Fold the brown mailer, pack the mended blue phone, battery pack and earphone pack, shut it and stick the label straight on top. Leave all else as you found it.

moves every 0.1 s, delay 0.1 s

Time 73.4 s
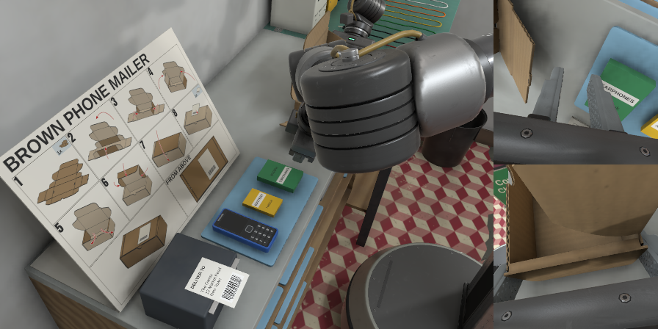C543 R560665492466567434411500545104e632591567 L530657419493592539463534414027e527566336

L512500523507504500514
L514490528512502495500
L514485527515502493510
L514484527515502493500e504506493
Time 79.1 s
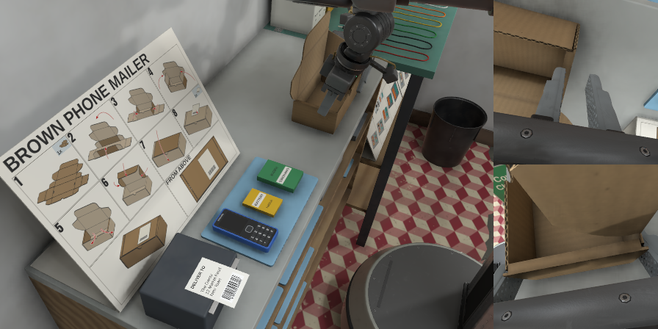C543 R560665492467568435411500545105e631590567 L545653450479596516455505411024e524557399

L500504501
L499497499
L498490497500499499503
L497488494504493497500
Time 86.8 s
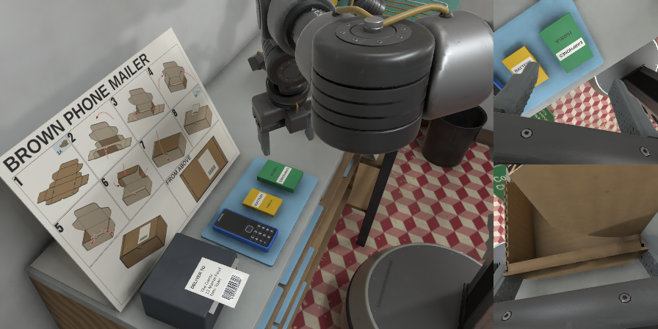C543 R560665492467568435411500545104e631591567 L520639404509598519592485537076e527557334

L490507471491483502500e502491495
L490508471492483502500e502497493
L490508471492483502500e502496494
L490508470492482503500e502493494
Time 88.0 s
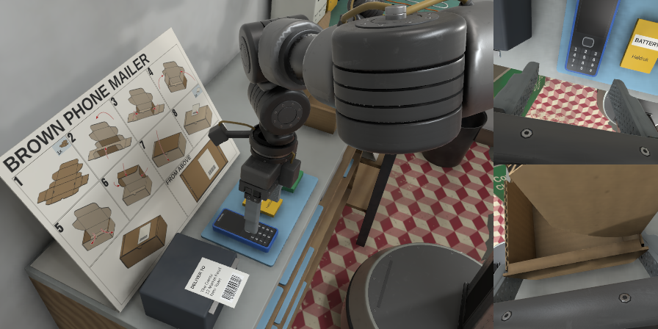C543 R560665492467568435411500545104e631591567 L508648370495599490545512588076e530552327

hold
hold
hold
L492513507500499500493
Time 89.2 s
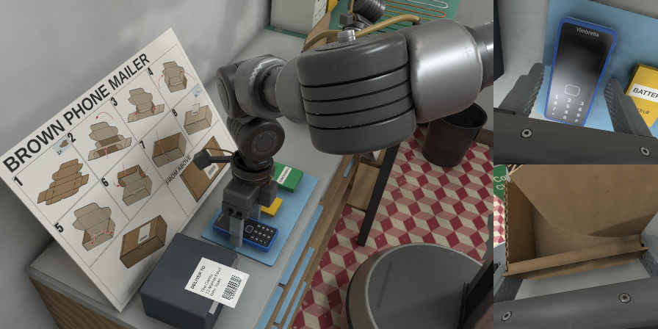C543 R560665492467568435411500545104e631591567 L502666375495599489543512589065e526562338

L501499500500500500474
hold
hold
hold
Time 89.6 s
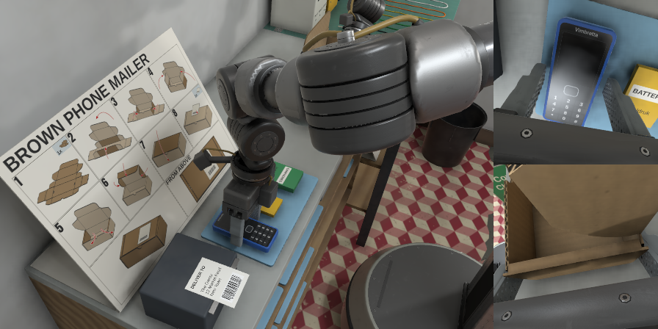C543 R560665492467568435411500545104e631591567 L502666376495599489543512589056e526562338

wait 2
L500498500
L500488500e499491500
L500475500e500482496
L500468500
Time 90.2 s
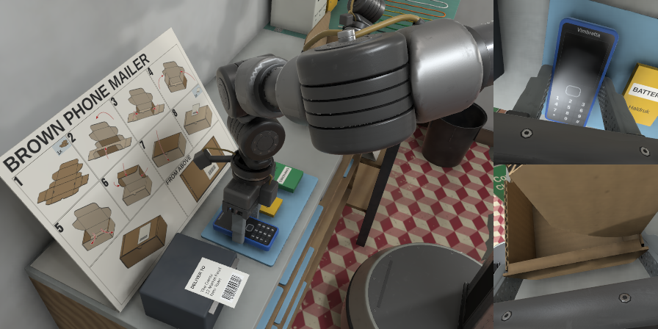C543 R560665492467568435411500545104e631591567 L502664376495599489543512589050e526561338

L501469500
L500480500
hold
hold
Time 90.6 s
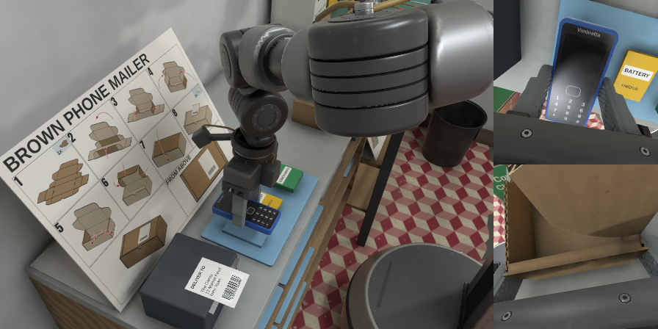C543 R560665492467568435411500545104e631591567 L502653376495599489543512589050e526554335

hold
hold
L509494512500507500500
L518490524501515500500
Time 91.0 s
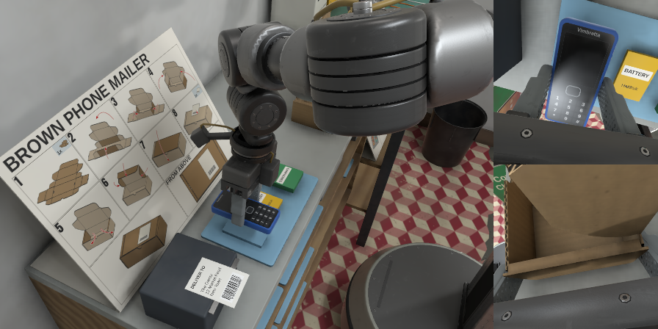C543 R560665492467568435411500545104e631591567 L501653376495599489543512589050e526554335

L522487532501520499500
L522487532501520499500
L522488531501519499500e494490518
L522490530501519499500
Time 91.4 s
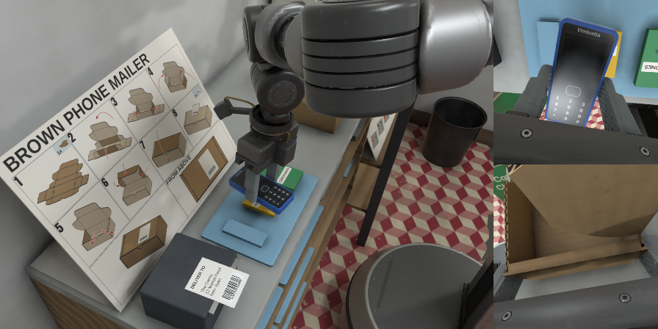C543 R560665492467568435411500545104e631591567 L509648387493599492564511576050e525552340

L522493530501519499500
L522495531501520499500
L522498531501520499500
L522499531501520500500
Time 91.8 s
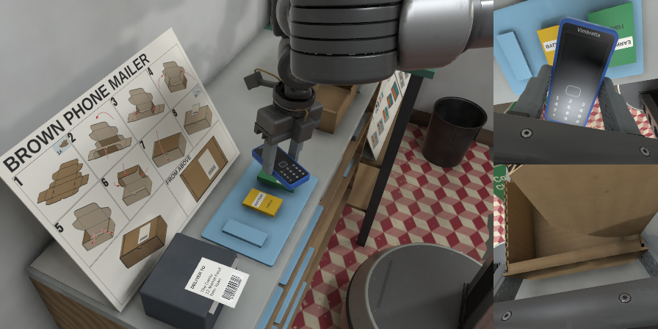C543 R560665492467568435411500545104e631591567 L518645399492600495582509556050e522550349

L522500531501519500500
L522500531501519500500e496499532
L523500530501519500500
L522499531501520501500
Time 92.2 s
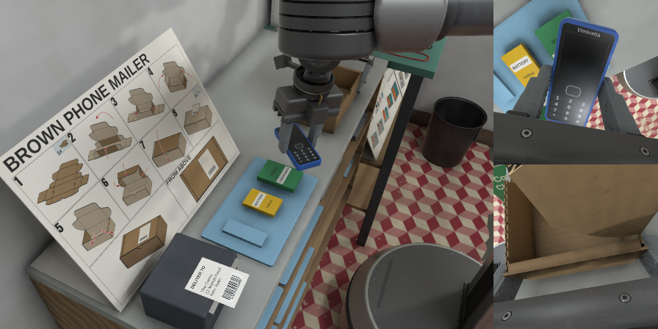C543 R560665492467568435411500545104e631591567 L527645412491600498594509532050e520551360

L522500531501520501500
L522500530500519501500e500498536
L523500531500519501500e502492540
L522499531501519501500e504487540
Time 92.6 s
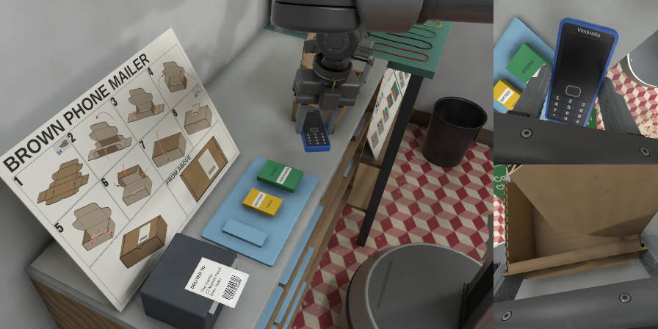C543 R560665492467568435411500545104e631590567 L536646424490600501599510505050e519551374

L522500532500520501500
L522499534500519501500
L524501539500517501500
L525501545500515501500
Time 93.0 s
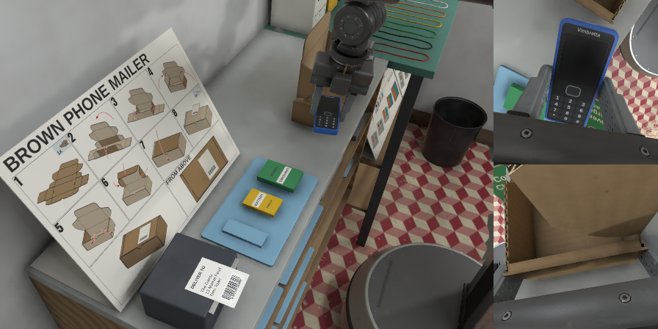C543 R560665492467568435411500545104e631591567 L545646437489599504597511478050e522548391

L524502549499513501500
L523502551499511501500e521502551
L517504552500508501500e524503549
L507508551500504501500
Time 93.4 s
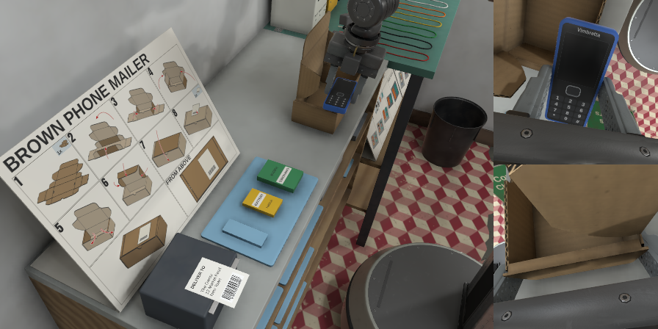C543 R560665492467568435411500545104e631591567 L555646457489599505591512459050e529549412

L495519542500502500500
L486531530
L486538516e505535505
L490538506e503532501
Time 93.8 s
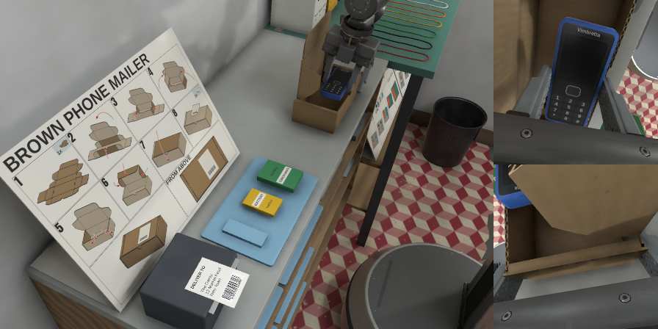C543 R560665493467568435411500545104e631590567 L554654474489599505589512455050e536555425

L496532500
L497523500501500501510
L499513500501500500506
hold
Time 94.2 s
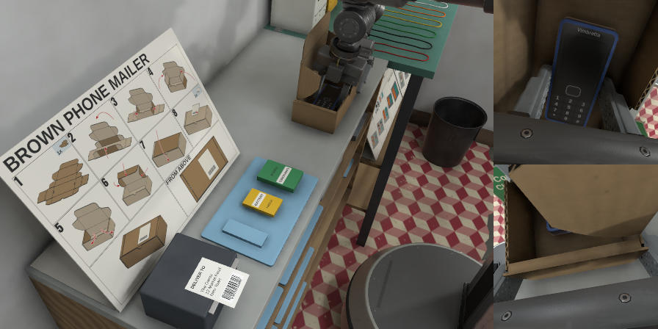C543 R560665492467568435411500545104e631591567 L552667476489599506589512455050e537566426

hold
hold
hold
L502478498
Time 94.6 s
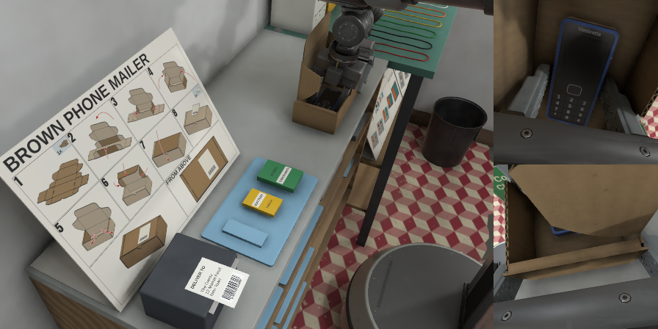C543 R560665492467568435411500545104e631591567 L552668476489599506589512455055e537567425

L505457495
L512448487
L517458475
Re502500500 L511471461499500500500e487476479
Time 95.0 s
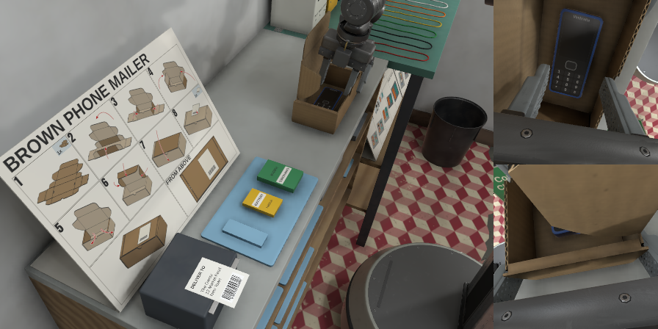C543 R560665492468568434410500544105e631591567 L554653473489599507589513455055e535558423

L500482451e482481468
L487492446
L479496446499498499500
L476498450499493499500
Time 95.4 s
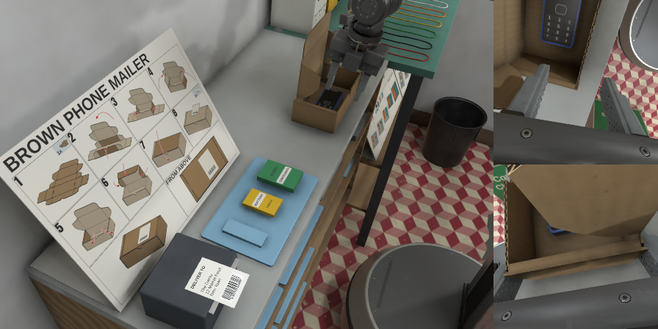C543 R560665493467568435411500545105e631591567 L554646454489599506589513455056e528550411

L478498456500487499503
L481498464500483498500
L484498470500480498500
L485499473500479498500e496496473
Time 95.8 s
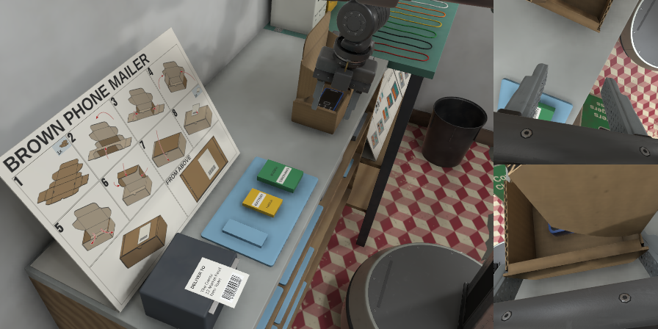C543 R560665492467568435411500545105e631591567 L545645437490599504596511473059e522550391

L486499474500479499500
L486499474500480499500
L486498475500480499500
L486499474500480499503
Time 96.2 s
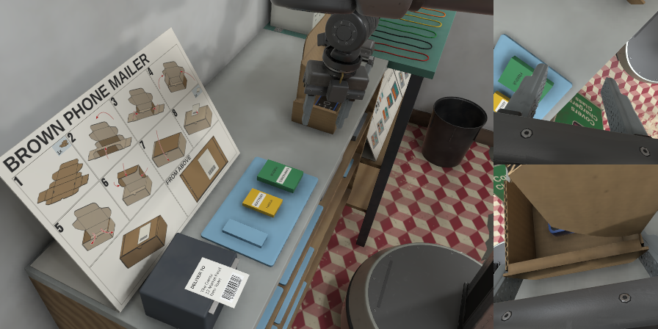C543 R560665492467568435411500545105e631591567 L539645426491600502600509502059e520549379

L485499474500480499500
L485500474499480499500
L486500475499480499505
L486502475500480499500
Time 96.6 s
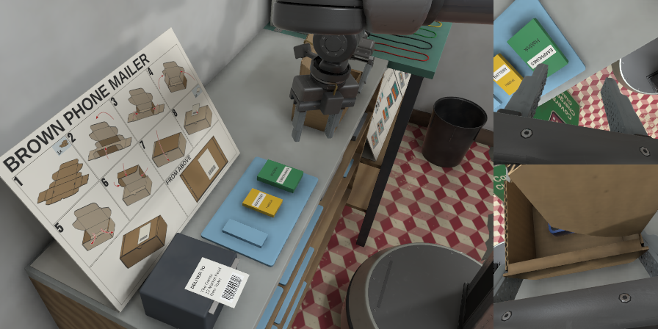C543 R560665492467568435411500545105e631591567 L533644416492600499595508530059e520549367

L486503475500480500503
L486503473500480500500e504499476
Re499497500 L486503474499480500500
L486503475499480500500
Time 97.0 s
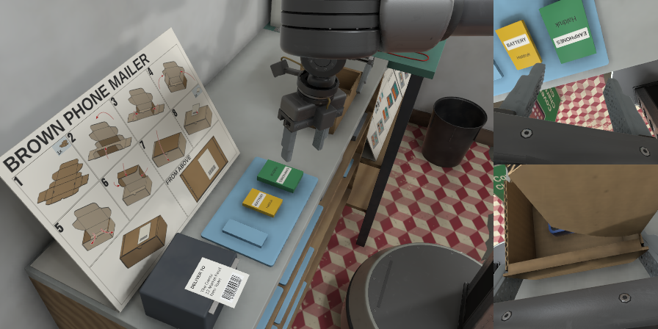C543 R560665492467568435411500545105e631591567 L527646405494600497583507556064e521549356

L485503474499479500500
L486504474499480500503
L486503474499480500500
L486503474499480501500
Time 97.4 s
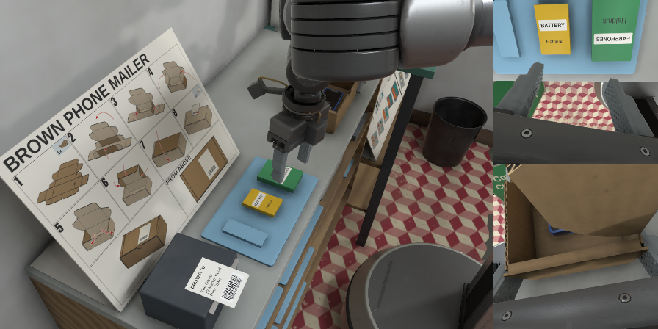C543 R560665492467568435411500545104e631590567 L521647395495600494563508577067e522550347

L487503476499481501500
L491502485500488501500
hold
hold
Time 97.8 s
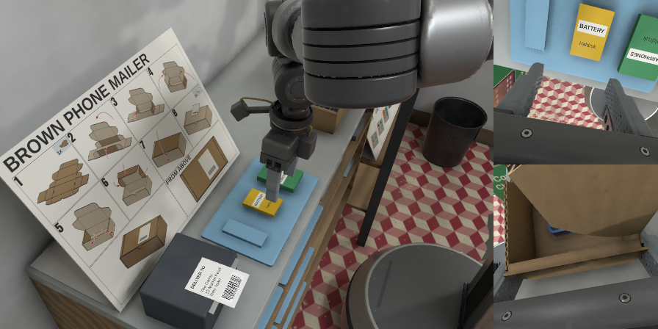C543 R560665492467568435411500545104e631590567 L517648387496600492545509589067e525551340

hold
hold
L492512507500499500495
L484525513500499500491
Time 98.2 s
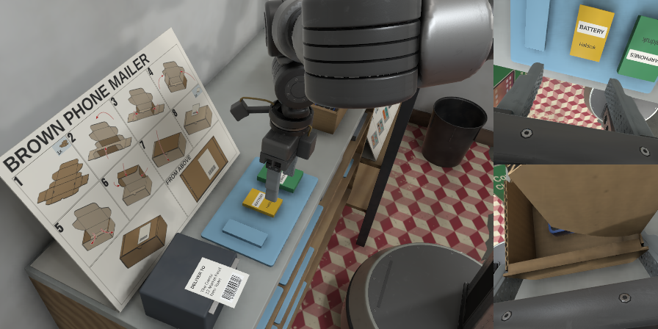C543 R560665492467568435411500545104e631590567 L517648387496600492545509589067e525551340

L483533514
L487533512500499500500
L494529506
L499523502
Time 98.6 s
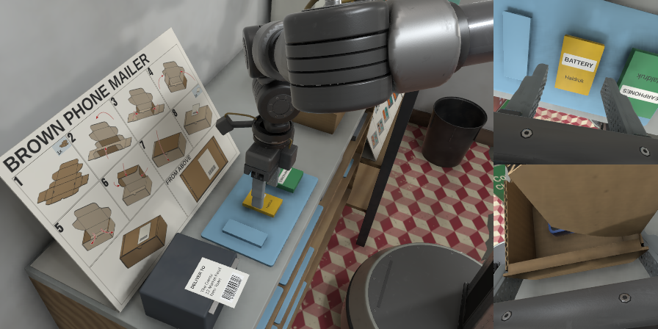C543 R559665493467568435411500545104e631590567 L510661393496600492543509590058e523558347

L500513500e499504505
Le499499503
hold
L501500500500500500478
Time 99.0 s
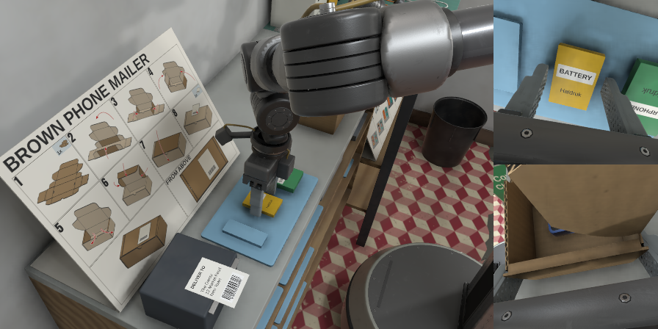C543 R560665492467568435411500545104e631590567 L510666393496600492543509590058e522561350

hold
L501500499
hold
L500497499
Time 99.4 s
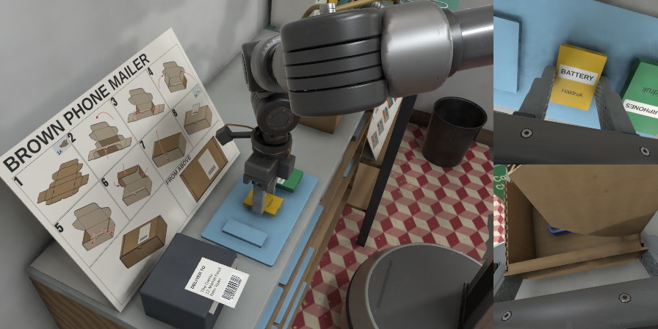C543 R560665492467568435411500545104e631590567 L510666393496600492543509590043e522562350

L500487500
L500475500500500500490
L500469500
L501470500
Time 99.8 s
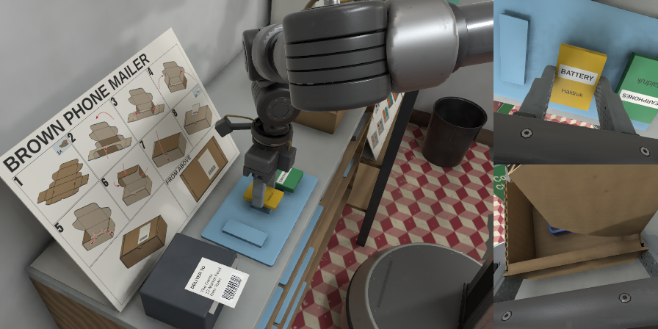C543 R560665492467568435411500545104e631590567 L510659392496600492543509590043e522559348

L500480500
L500492500
hold
hold
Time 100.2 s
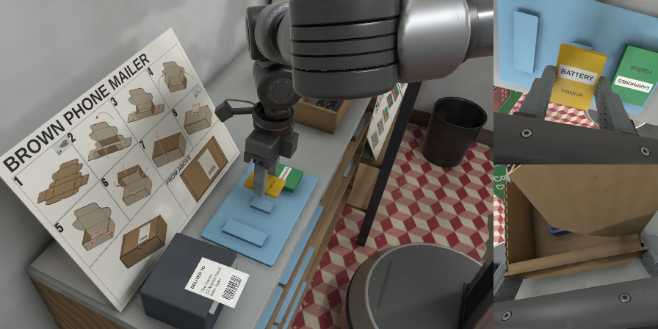C543 R560665492467568435411500545104e631590567 L510653393496600492543509590043e523554346

hold
hold
L508495510500508500500
L515490519501517499500
L519486525501521499500
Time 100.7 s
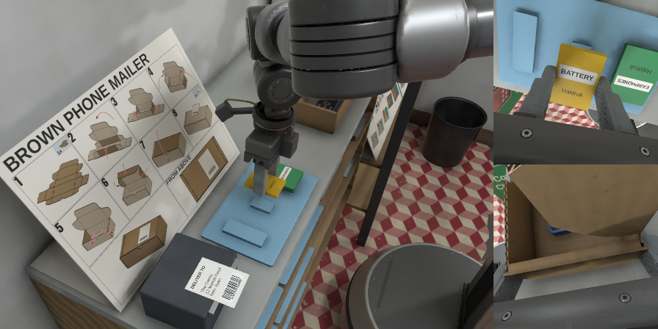C543 R560665492467568435411500545104e631590567 L511652394496600492547509588043e522554347

L519486525501521499500
L519488524500520499500e496490519
L519491524500521499500e496490521
L519494524501521500500
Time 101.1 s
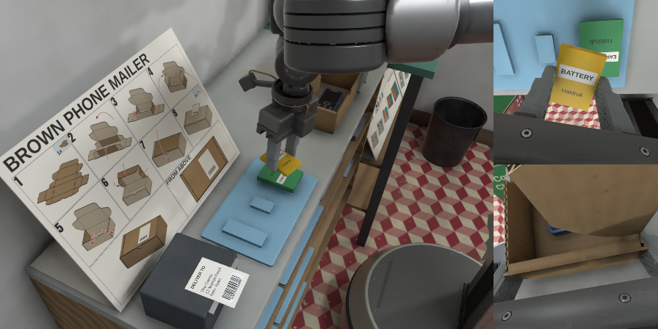C543 R560665492467568435411500545104e631590567 L519647404495600495570507571043e521550354

L519497525501521500500
L519498524501521500500
L519499524501521500500
L519500524501520500500
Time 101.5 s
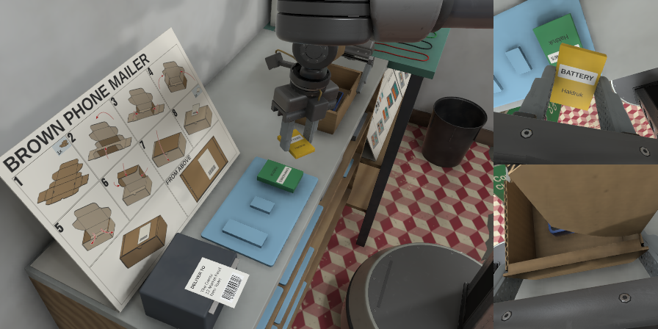C543 R560665492467568435411500545104e631590567 L526645414494600497588507547043e520549363

L519500524500520500500
L519500524500520500500e500497528
L519500524501521500500
L518499524501521501500
